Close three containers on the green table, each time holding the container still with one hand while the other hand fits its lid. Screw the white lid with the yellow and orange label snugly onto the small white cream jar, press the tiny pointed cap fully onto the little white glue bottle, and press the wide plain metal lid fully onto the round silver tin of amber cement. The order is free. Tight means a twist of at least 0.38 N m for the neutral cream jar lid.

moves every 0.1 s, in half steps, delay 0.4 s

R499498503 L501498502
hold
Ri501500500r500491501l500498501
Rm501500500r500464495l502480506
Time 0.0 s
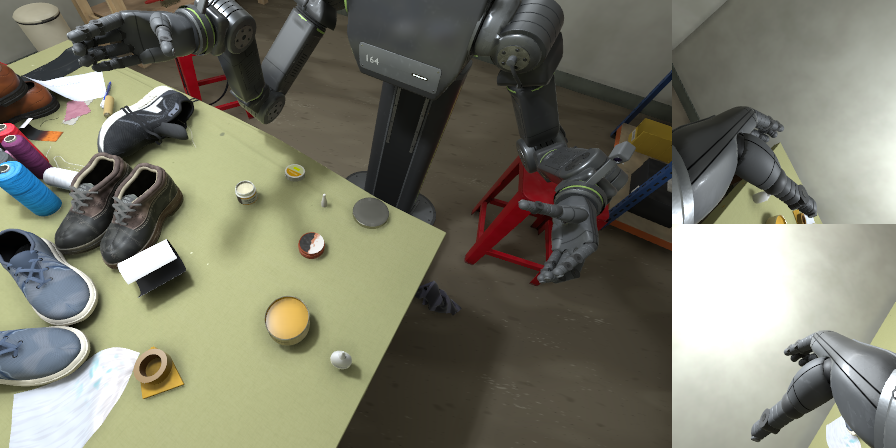C556 R436551349510485402401490492081t513490603i518589604m503590605r489590602l476588586e454625433 L571588308404486477480480596081t513510603i518411604m503411605r489410602l476412586e631630400

R501500502i502500500m502500500r502446473l505455497
Rr502456456l506448473
Rl504466460
hold
Rl500500487
Rr500500498l501500498
Rr500500498l500500498 Lt500501500i500498500
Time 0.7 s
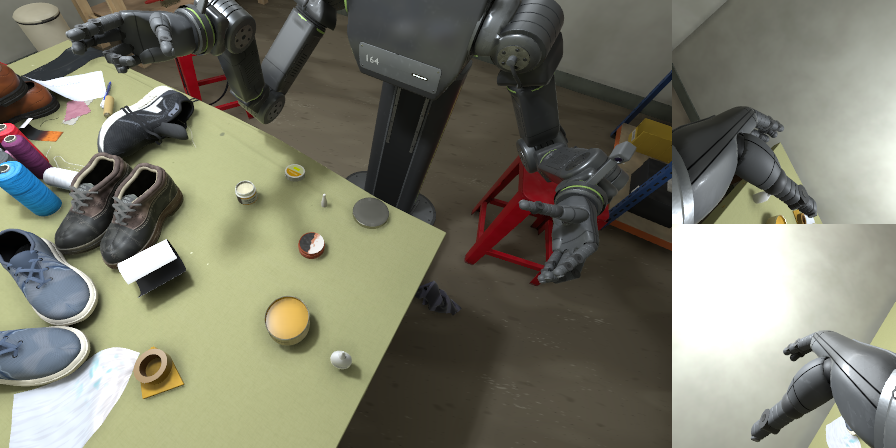C556 R436551349510485402401490492081t513490603i520589604m505590605r491537578l480544583e454625433 L571588308404486477480480596081t513510603i518411604m503411605r489410602l476412586e631630400

Lt500507497i500492496m500495498r500498499
Rr500500498 Lt500514492i500488493m500490494r500492496l499496497
Rr500500498 Lt499517489i500483489m500482488r500488493l499491493
Lt499515488i500484488m500487490r500482488l498485486
Lt500509492m500491493r500487490l499487488
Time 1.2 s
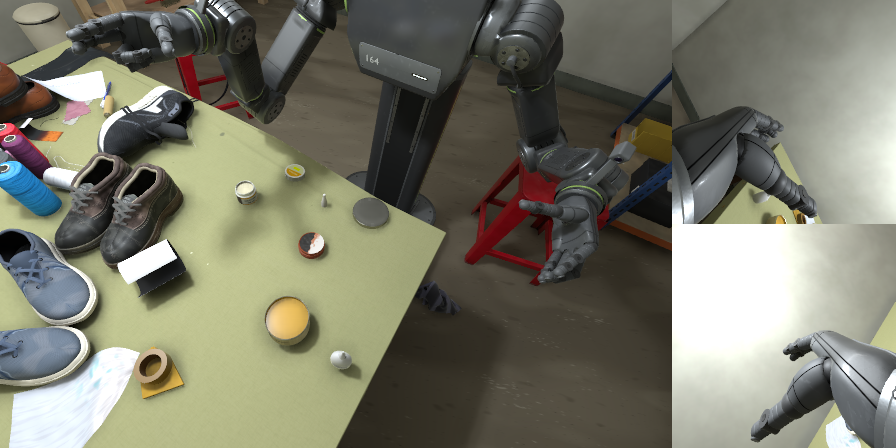C556 R436551349510485402401490492081t513489603i520589604m505590605r491533558l482532551e454625433 L571588308404486477480480596081t513511603i518411604m503410605r489410602l476412586e631630400

Li500493493m500494495l499491491
Li500497496m500496497r500497496
Li500501500m500499500r500501500
R503504501500498500500 L497502506498506497500t500494505i500509507m500507506r500507506l501507507
R507516496504496500500 L490508510497514490500t500489508i500512509m500512509r500511509l501511510
